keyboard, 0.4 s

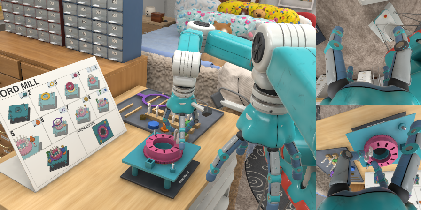R 90 495 853, 0 99 13, -100 1 -2, 26, tips 0 -20 123, 95 0 110, 0 19 123, -95 0 109. L 177 335 438, 0 100 0, -9 0 100, 126, tips 0 73 123, 73 0 123, 0 -73 123, -73 0 123. Base. Camera 1380, 2 44 90, 100 -5 0

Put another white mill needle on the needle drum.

R> a1 f1 w101 e38
